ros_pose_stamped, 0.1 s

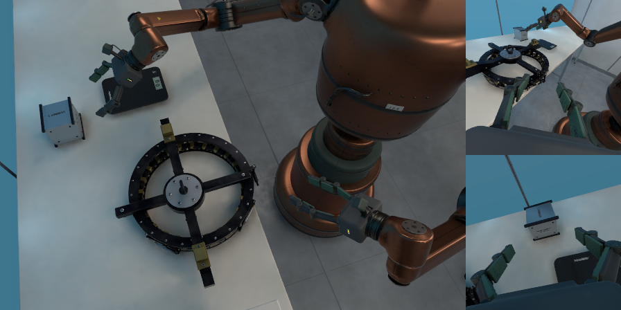R 494 -789 127, 59 -57 -58, -69 -72 0, 137. L 521 -65 189, -23 -88 -41, -96 28 -7, 70. Camera 933 -60 1035, -43 -23 -87, -46 89 0
right_pose: {position: {x: 0.4939, y: -0.7889, z: 0.1274}, orientation: {x: 0.824, y: -0.330, z: 0.427, w: 0.173}}
right_gripper: {position: 0.1375}
left_pose: {position: {x: 0.5211, y: -0.0650, z: 0.1892}, orientation: {x: 0.488, y: -0.684, z: 0.349, w: 0.415}}
left_gripper: {position: 0.0700}

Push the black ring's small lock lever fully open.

right_pose: {position: {x: 0.4942, y: -0.7893, z: 0.1270}, orientation: {x: 0.824, y: -0.329, z: 0.428, w: 0.173}}
left_pose: {position: {x: 0.5073, y: -0.0884, z: 0.1355}, orientation: {x: 0.461, y: -0.728, z: 0.296, w: 0.413}}
